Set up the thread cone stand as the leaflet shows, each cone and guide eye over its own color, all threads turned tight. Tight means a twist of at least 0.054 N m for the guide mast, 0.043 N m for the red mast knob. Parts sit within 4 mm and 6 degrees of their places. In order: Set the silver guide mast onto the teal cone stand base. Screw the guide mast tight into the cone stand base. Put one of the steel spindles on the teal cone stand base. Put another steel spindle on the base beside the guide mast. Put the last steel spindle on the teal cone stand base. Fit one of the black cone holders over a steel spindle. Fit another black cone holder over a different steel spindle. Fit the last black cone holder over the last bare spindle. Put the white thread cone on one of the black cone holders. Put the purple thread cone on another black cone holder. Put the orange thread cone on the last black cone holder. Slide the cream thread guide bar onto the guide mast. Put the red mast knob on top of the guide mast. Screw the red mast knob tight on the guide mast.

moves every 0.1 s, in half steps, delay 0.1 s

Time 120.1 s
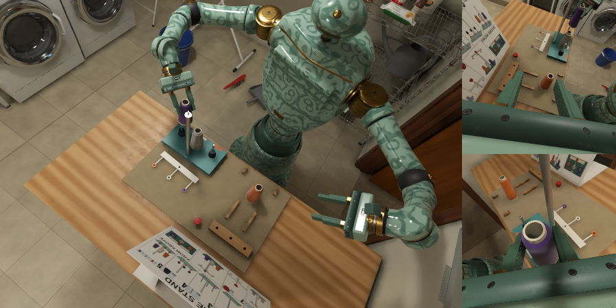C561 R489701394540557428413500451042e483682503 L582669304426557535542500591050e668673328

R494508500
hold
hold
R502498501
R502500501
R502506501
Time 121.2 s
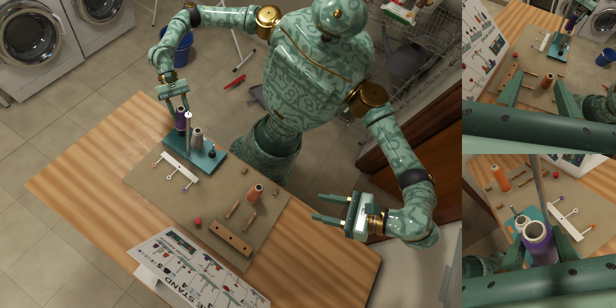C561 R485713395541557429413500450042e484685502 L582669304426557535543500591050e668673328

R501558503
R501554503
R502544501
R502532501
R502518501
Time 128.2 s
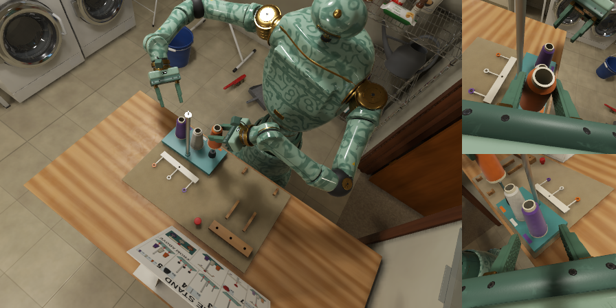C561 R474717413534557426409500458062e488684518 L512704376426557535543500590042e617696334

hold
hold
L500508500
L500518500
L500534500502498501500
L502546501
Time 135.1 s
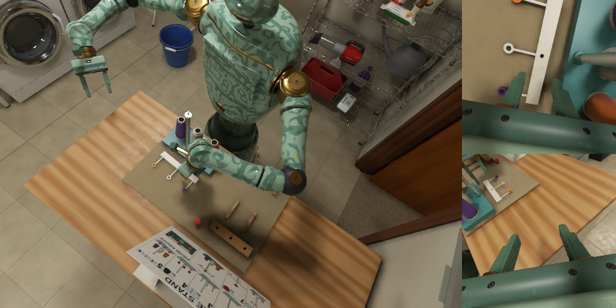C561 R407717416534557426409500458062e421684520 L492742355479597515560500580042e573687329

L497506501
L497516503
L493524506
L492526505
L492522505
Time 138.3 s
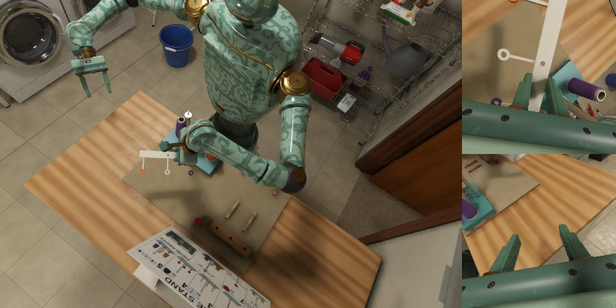C561 R406717416534557426409500458062e421684520 L482709355462591516485476596023e571681328

L468384505546416492500
L469390510547420488500
L467394513547420483500
L469404514543422477500
L472414517532424471500
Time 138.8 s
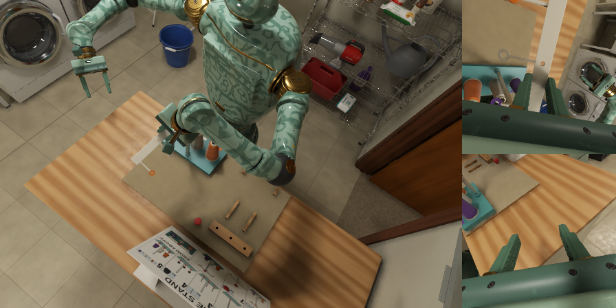C561 R406717416534557426409500458062e421684520 L473679357457587523423451541023e559670329

L478426519520428469500
L485444522504432465500
L495458524494436464500
L505472527489436462500
L514488531484438462500
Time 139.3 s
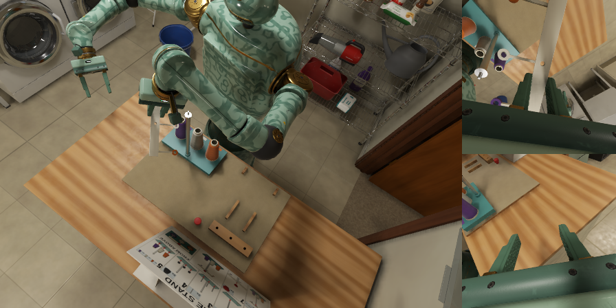C561 R406717416534557426409500458062e421684520 L469663363475597508405477478023e543649338

L523500530484438464500
L529508526483438466500e483440547
L537514522484440468500e491446541
L539518521485444473500e492454538
L537522520487456478500e497472525
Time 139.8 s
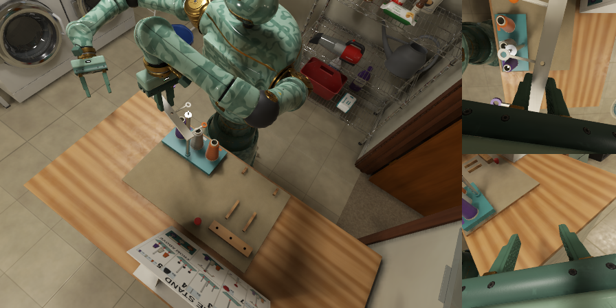C561 R406717416534557426409500458062e421684520 L476665370509599488429498429023e536632351

L533524519491470484500e500484513
L523522513497486490500e502498501
L512514507e503500497
L506506502
L503500503500500500500
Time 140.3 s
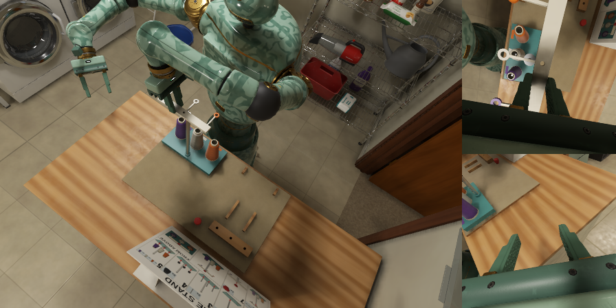C561 R406717416534557426409500458062e421684520 L482670374522596486444500417023e536628354

hold
hold
hold
L502500501
L505500504
L505502508499500502500
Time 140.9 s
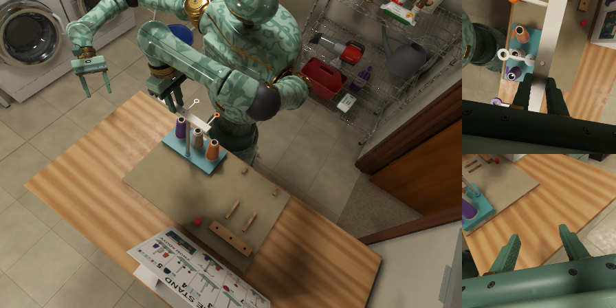C561 R406717416534557426409500458062e421684520 L483670374522596486444500417023e536628354

L507502509
L507502509
L507502509
L507502509
L507502509
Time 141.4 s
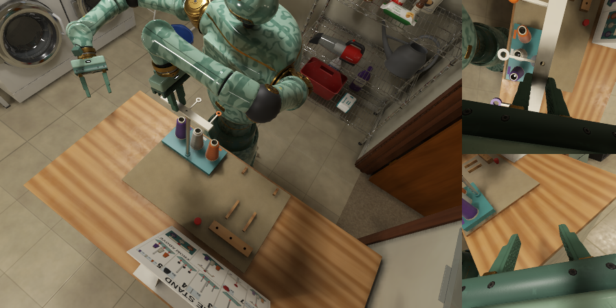C561 R406717416534557426409500458062e421684520 L484671376521597485444500417023e537629353

L505502508
L506504507499500502500
L505508504
L502510501
L500508500
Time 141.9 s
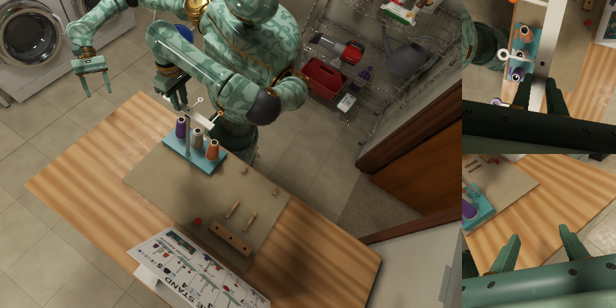C561 R406717416534557426409500458062e421684520 L485673378520597485444499417023e537630352

L499510502
L501510503
L502510501
L502508501
L502506501
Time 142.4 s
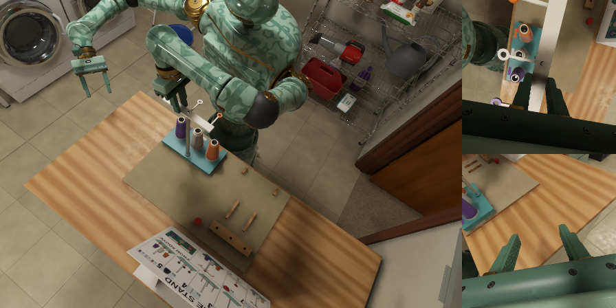C561 R406717416534557426409500458062e421684520 L485676378520597485444499417023e537632351

hold
hold
L500502500500500500519
hold
hold
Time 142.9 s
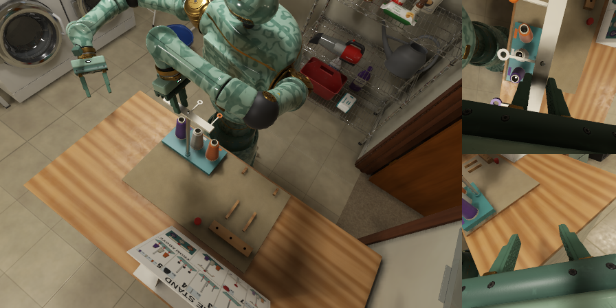C561 R406717416534557426409500458062e421684520 L485677378521597485444499417040e536633351

L502498501
L502492501
L500482500
L495474490
L493468474501498503503
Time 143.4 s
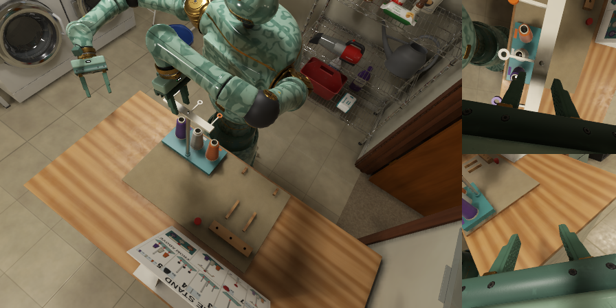C561 R406717416534557426409500458062e421684520 L485674378521597485444499417042e537632351

L493480450503496503500
L496502424502496505500
L503528407504496506500
L512550404504496508500
L518564406504496508500
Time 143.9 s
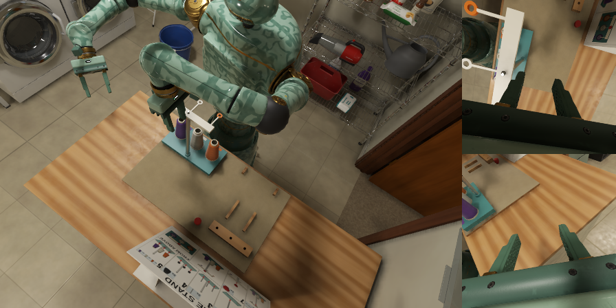C561 R406717416534557425409500458062e421684520 L484675359517598489447500415045e542632347

L521570410504496508500
L523576410504496508500
L524580413504496508500
L524582417504494508500
L526584420504494508500
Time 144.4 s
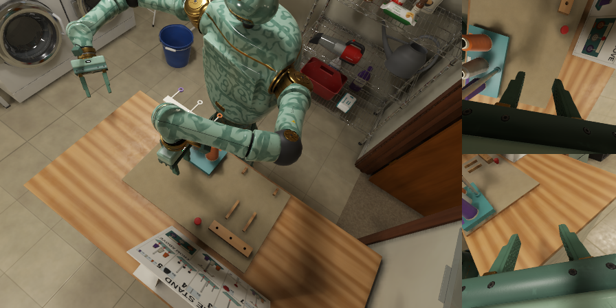C561 R406717416534557426409500458062e421684520 L490696335511599493451499413045e555647334

L528586425504496508500
L530588430504496508500
L533592435504496508500
L535598441504494508500
L535596453504494508500
